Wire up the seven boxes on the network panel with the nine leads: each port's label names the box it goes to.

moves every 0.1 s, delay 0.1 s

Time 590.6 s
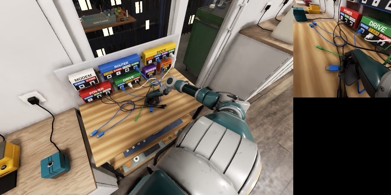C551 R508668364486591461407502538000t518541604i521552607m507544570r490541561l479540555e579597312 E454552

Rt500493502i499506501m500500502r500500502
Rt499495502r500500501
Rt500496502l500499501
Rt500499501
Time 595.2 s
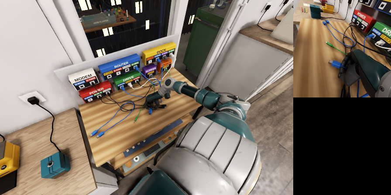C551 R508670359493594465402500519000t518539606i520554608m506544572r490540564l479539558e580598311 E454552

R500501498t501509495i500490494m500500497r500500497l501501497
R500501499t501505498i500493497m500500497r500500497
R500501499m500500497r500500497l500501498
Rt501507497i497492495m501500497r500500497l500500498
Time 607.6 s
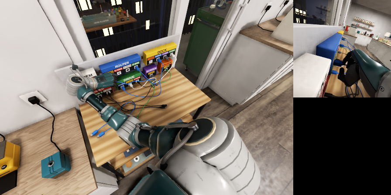C551 R451626383516584552586463534005t517533607i518562608m507543570r490541562l479539557e485618300 E454552

Rt500499499i500501500l500500501
Ri500498500r500500502
hold
Rm499500500r500499501
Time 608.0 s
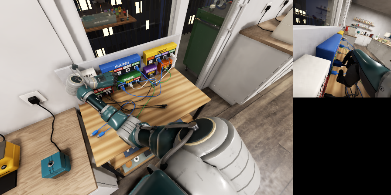C551 R451625383516584552586463534011t517529606i517565608m507543575r490541565l478539559e485618300 E454552

Ri500499500r500499501
R501499498
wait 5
R500499498
hold
R500498498
R500496497
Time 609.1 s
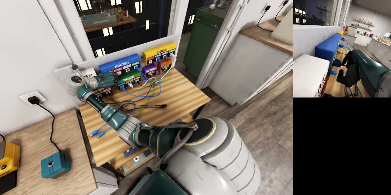C551 R451625382516584552586463534010t517529606i518565608m506543575r490540566l479539559e485619300 E454552

R502492492
R505488485
R512486477500497501500
R518487472500493501500
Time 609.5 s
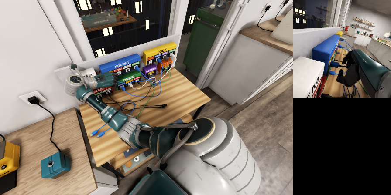C551 R452622379516584552586463534010t517529606i518565608m506543575r490540566l479539559e486620299 E454552

R520492475500488502500
R517497481499484503500
R515501485499482503500e536518490
R514503486499482503500
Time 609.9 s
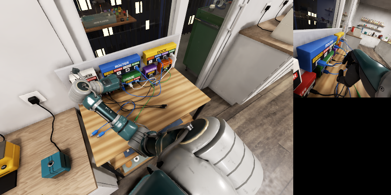C551 R459619369501585553579467552010t517529606i518565608m506543575r490540566l479539559e501631291 E454552

R514504486498481502500
R514504486498481502500
R514505487498482503500
R514507488498482503500e546505495
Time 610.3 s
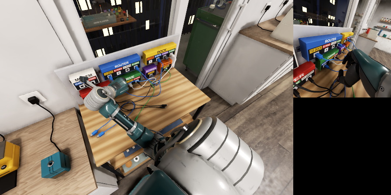C551 R465621363484586548562471573010t517529606i518565608m506543575r490540566l479539559e517636285 E454552

R514508489498481503500e551502499
R514509489498481502500e549500495
R513509489498482502500e546498492
R513509490497482502500
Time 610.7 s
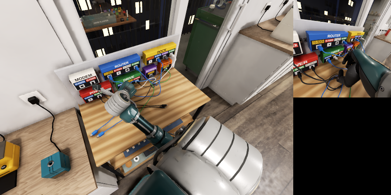C551 R470625358468587538540476588010t517529606i518565608m506543575r490540566l479539559e538636283 E454552

R513510491497481502500
R512512492497481502500
R512512492497481501500
R511512493497482501500
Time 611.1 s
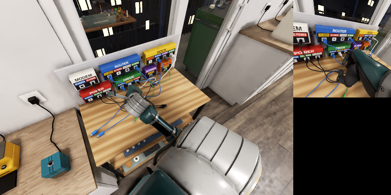C551 R474630354457587524514481597010t517529606i518565608m506543575r490540566l479539559e558631280 E454552

R511513493497482501500e545476504
R510514494497481501500
R510515495497481500500
R509515496496481500500
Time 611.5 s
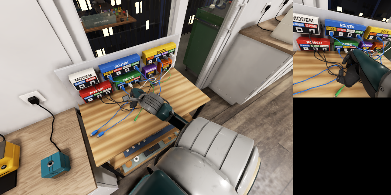C551 R479636351452588507486485598010t517529606i518565608m506543575r490540566l479539559e576620282 E454552

R508515496496481500500
R507515497497482500500
R507516498497482500500
R506516499497481499500
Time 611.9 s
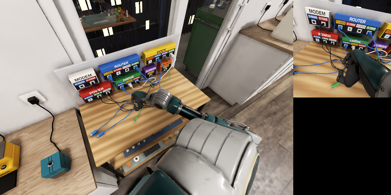C551 R482643349453588489459490591010t517529606i518565608m506543575r490540566l479539559e587605291 E454552

R506517499497481499500e512450541
R505517499497481499500e505448544
R504517500497482499500e496455542
R504516502497483498500
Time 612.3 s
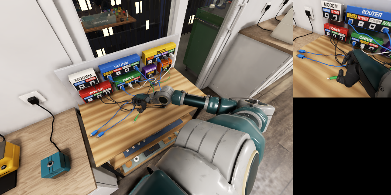C551 R485651348461588472435495576010t517529606i518565608m506543575r490540566l479539559e590585309 E454552

R504515502498486498500
R502514500499488499500
R502515499499491500500
R501513500499493500500
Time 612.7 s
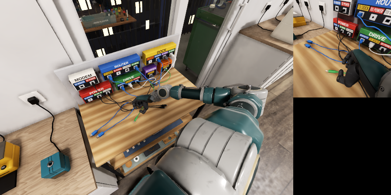C551 R487657349469588463422499563010t517529606i518565608m506543575r490540566l479539559e587586312 E454552

R501510500
R501507500
R501504499
R500501499
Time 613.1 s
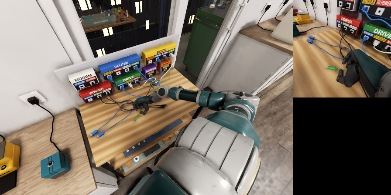C551 R488662350471587461418499558010t517529606i518565608m506543575r490540566l479539559e584592311 E454552

hold
hold
R499499499500499500500t500502500i500497500
R498499497500498500500t500502499i500498499m500500499
R498499495500498500500t501507497i501493497m501500497r500500498l500500498
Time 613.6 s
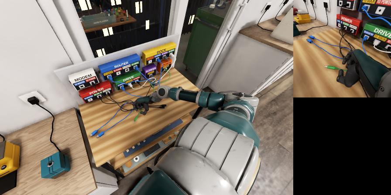C551 R488662350472587460418499557009t517530606i518564608m506543574r490540566l479539559e584593311 E454552

R497499495501498499500t500501500i500499500m500501500r500500501l501500500
R497499495501498499500t501504499i501495499m500501499r500500499l501500499
R497499495500497500500t500498502i500502502m500500502r500500501l500500501
R497500495500497500500l500500501
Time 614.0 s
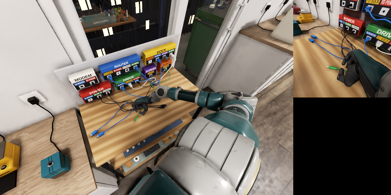C551 R487662348474588460416500554003t518534605i519560607m506544573r490540565l479539559e583593311 E454552

R497501496500497500500
R498501496501497500500
R498501496501498499500
R498502496500498499500
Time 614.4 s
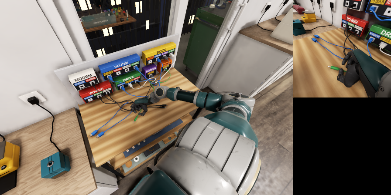C551 R486663347475588459414499551006t518532607i518562608m506543574r490540566l479539560e583594311 E454552

R498502497500497500500
R498503497500497500500
R499504498501498500500
R499505498
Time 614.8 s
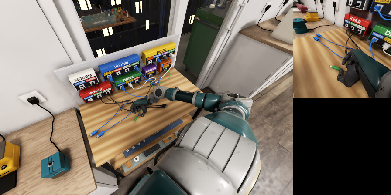C551 R485664346478588458412500548006t518532607i518562608m506543574r490540566l479539560e581595312 E454552

R500504498500499500500
R500503498
R500503499
R500503499
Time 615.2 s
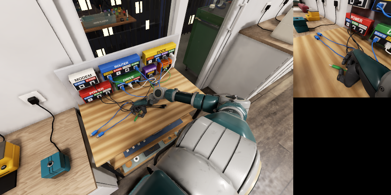C551 R485666346478588458411500546006t518532607i518562608m506543574r490540566l479539560e580597311 E454552

R500503499
R500503498
R500503498
R500502499
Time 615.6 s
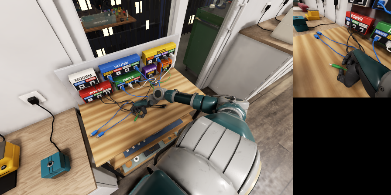C551 R485668346478588458411500546006t518532607i518562608m506543574r490540566l479539560e580598311 E454552

R499502499
R499502499
R500503499
R500502499
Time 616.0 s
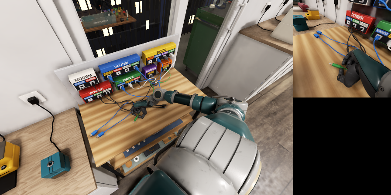C551 R485669346478588458411500546006t518532607i518562608m506543574r490540566l479539560e579599310 E454552

R500499499
Rt499500500i499500500
hold
hold
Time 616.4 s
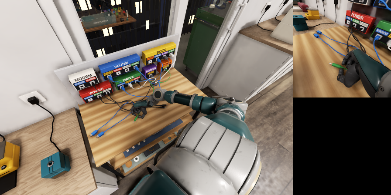C551 R485669346478588458411500546006t517532607i518562608m506543574r490540566l479539560e579599310 E454552

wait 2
Rt500503500i500497500
R500500499t500505500i501495500
R500501499i501495500
R500501498i501495500
R500501498i500495500
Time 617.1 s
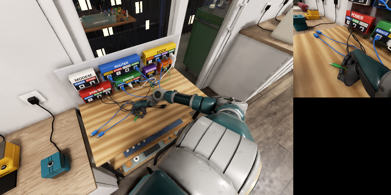C551 R485669346478588458411500546000t518536606i519557608m506543574r490540566l479539560e579599310 E454552

Rt500501500i500495500
Rt500500499i500497498
Rt501507496i502492495m500500498r500500498l500501498
Rt502513492i503487491m500500497r500500497l501500497
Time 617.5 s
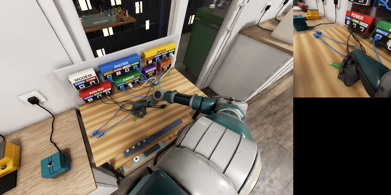C551 R485669346478588458411500546000t518536606i519554608m506543574r490540566l479539560e579600310 E454552

R500501498t502515492i503485491m500500497r500500497l501500497
Rm500500497r500500497l501500497
Rm500500497r500500497
Rt502516491m500500497r500500497l500500498
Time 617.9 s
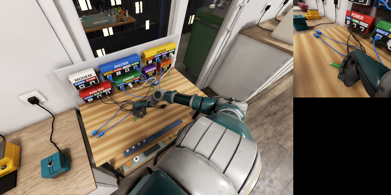C551 R485669346478588458411500546000t518537606i519553608m506543570r490540562l479539556e579600310 E454552

Ri503486490m500500497r500500497l500500498
hold
Rm500500497r500501498l500501498
hold
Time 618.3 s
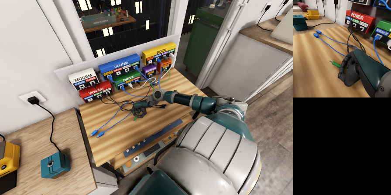C551 R485670346478588458411500546000t518537606i519552608m507543567r491540559l479539553e579600310 E454552

Rm500500497r499501498
hold
Rm500501498r499501499l500501499
hold
hold
Rm500501500r500502499
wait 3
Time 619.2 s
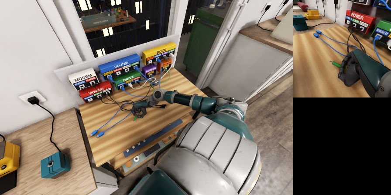C551 R485670346478588458411500546000t518537606i519552608m507545563r490543556l478541551e579600310 E454552

hold
hold
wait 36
R501491499
R502481499500502499500
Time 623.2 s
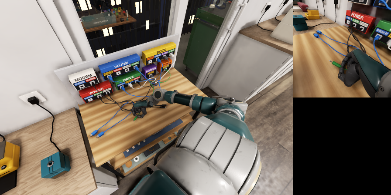C551 R486668346478588458411500546000t518538606i519552608m507545563r490543556l478541551e580599311 E454552

R505472501501508499500t501514492i502487491
R508469501501513499500t501509496i502491495m500500499l500501499
R510469502501516499500t500507497i501493496
R510472503501517499500t501508496i502492495
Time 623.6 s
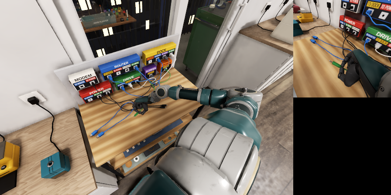C551 R488656347473589464421501561000t518537607i519552608m507545562r490543556l478542550e587583313 E454552

R509475503501518499500t501510495i502490494e514468498
R509476503501518499500t501512493i502489493m500500501e517498479
R512477504500518499500t502513493i503488492
R514477507501519499500t502515491i503486490
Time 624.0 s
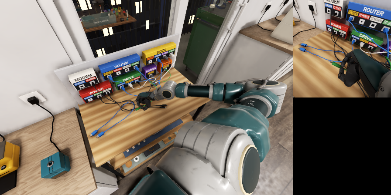C551 R493645350465590473439500579000t518537607i519552608m507545563r490543556l478542550e594578306 E454552

R514479508501519498500t502516490i503485489
R514480509500518498500
R514482511500518498500
R514483512501518498500
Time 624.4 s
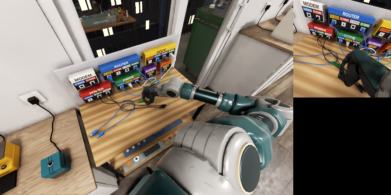C551 R499636355462591484464501593000t518537606i519552608m507545563r490543556l478542550e597586295 E454552

R513483512501518498500
R514484513500518498500t502515492i503487491
R514485515500518499500t502513493i503488492
R513486516500518499500t501508495i502492495m500500499
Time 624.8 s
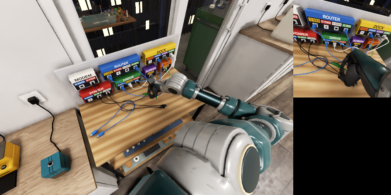C551 R505630360461592494487501599000t517537607i519552608m507545563r490543556l478542550e596591292 E454552

R513487516500518498500t501508496e496502506
R513489517500518497500e496499510
R513490518500518498500e494499512
R512491520500518498500
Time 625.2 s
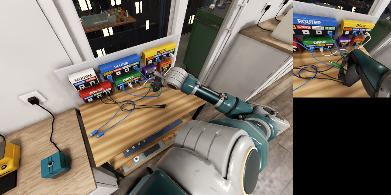C551 R512625369463593506518501598000t517537607i519552608m507545562r490543556l478542550e594592295 E454552

R511493520500518498500
R510494521499518498500
R510495522499518498500
R509496522499518498500
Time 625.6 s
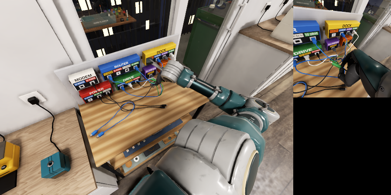C551 R517622379468594514544501590000t517537607i519552608m507545562r490543556l478542550e590591304 E454552

R508497522499518498500e490486525
R507498523500518498500e489483526
R506500524500518498500e487483526
R505501524499518499500
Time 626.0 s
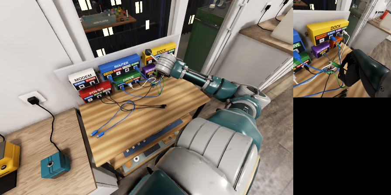C551 R521622390475594521567501574000t517537607i519552608m507545562r490543556l478542550e585584315 E454552

R503503524499517499500
R501504524499516499500e479494522
R499505524499512499500e477504518
R497505524500508499500e477514512
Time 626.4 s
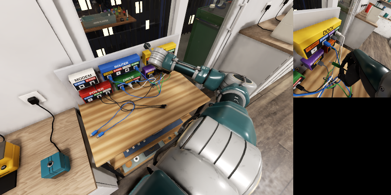C551 R523623400481595525582501558000t517537607i519552608m507545562r490543556l478542550e579581322 E454552

R495505520
R494503515
R495502509
R497500505
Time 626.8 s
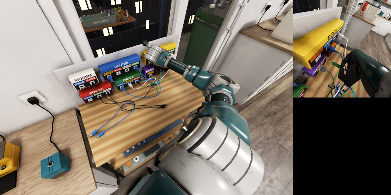C551 R521625409483595525584501554000t517537607i519552608m507545562r490543556l478542550e570586327 E454552

R499499502
R499499500
hold
hold
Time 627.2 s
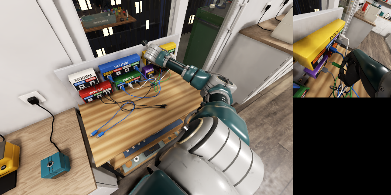C551 R521626410483595525584501554000t517537607i519552608m507545562r490543556l478542550e568588327 E454552

hold
hold
hold
hold
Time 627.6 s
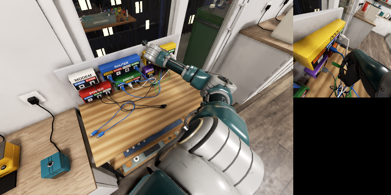C551 R521626410483595525584501554000t517537607i519552608m507545562r490543556l478542550e569588327 E454552

hold
hold
R496498501498501499500
R492497504496503498500
R490496505496504497500
